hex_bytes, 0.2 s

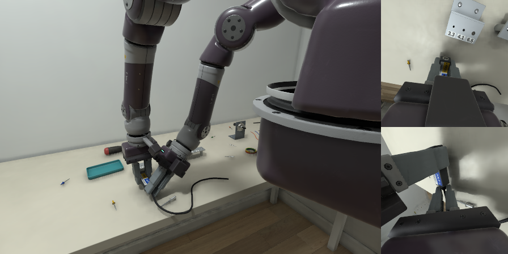R -115 347 456, -59 71 -37, 61 70 37, 12. L -155 345 514, -2 100 2, 86 0 52, 24. Base. Camera 1180, -1 33 94, 100 2 0

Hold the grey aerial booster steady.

7987FF7FE800800800FFA800800800800800800D87800800800
